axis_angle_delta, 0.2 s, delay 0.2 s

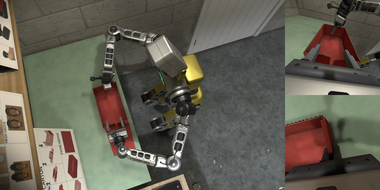R 461 -134 37, 25 0 -97, 1 -100 0, 8. L 456 118 87, 0 -97 -24, -100 0 -3, 76. Base. Camera 380 502 1464, -10 -33 -94, -95 31 -1

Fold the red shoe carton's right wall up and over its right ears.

right position: 0.1 -0.2 -1.9; rotation: -0.09 -0.35 -0.93 0.1; gripper: 0.8
left position: 0.0 0.0 -1.0; rotation: 0.94 0.35 -0.02 0.8; gripper: 7.7
